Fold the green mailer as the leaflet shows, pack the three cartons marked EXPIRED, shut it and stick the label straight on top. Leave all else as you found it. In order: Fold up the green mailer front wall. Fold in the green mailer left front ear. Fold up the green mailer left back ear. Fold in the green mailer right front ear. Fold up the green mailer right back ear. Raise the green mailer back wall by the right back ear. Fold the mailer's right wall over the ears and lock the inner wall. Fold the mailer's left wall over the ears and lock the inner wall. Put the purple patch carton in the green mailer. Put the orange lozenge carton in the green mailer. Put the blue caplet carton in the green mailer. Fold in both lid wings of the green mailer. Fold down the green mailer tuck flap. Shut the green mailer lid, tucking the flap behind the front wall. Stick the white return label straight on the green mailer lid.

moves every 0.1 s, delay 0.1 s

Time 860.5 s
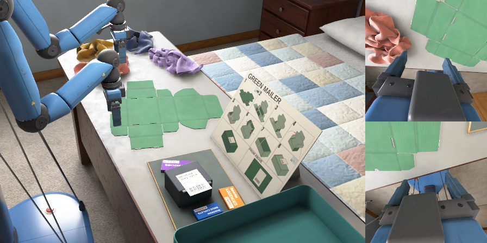C534 R435727581500600500532500405094e384686522 L430714679500600500532500405094e369681635

hold
B501504500
B503515499
B506530497
B509543496
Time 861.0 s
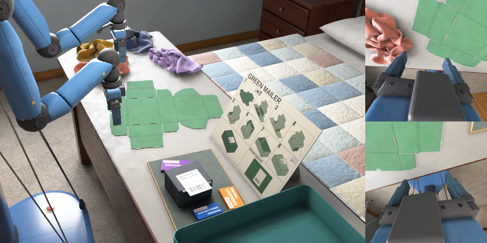C534 R435727584500600501532501405094e384686525 L430713682500600501532501405094e368681637

L499503506 B511552496
B512555496
B512554496
B510547497
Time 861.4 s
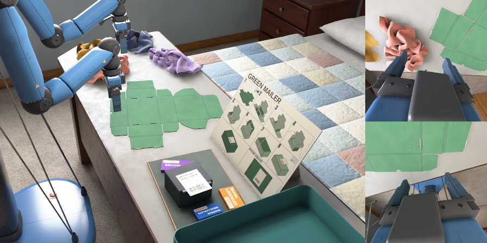C534 R432727608500600500531500405094e381686546 L429714706500600500531500405094e367681659

B508537497
B505523498
B502509499
hold
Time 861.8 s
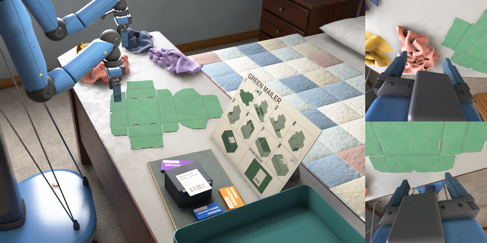C534 R431727623500600499530499405094e379686564 L428714721500600500530500405094e366681676

hold
hold
hold
hold
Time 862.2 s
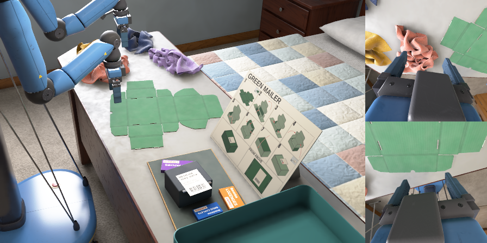C534 R431727620500600500530500405094e379686563 L428713718500600501530501405094e366681676

hold
hold
hold
hold
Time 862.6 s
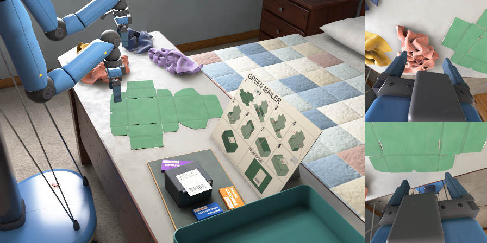C534 R431727621500600500530500405094e379686564 L428714720500600500530500405094e366681676

R520513501500503500500 L496510477502516498460
R539526503500506500500 L491522455502531497460
R546531503500507500500 L489526446500536500460
R546531502500507500500 L490524446499537503500
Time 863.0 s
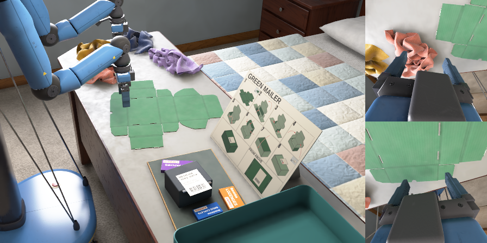C534 R442734622500600500525500403094e383685567 L426720707503600502500502400094e359684670

R545532502500507499500 L490525447499537503500
R542533503500506499500 L490525447499536501460
R527528502501504499500 L490525448499536500460
R511521500501503499500 L489525448499536500460
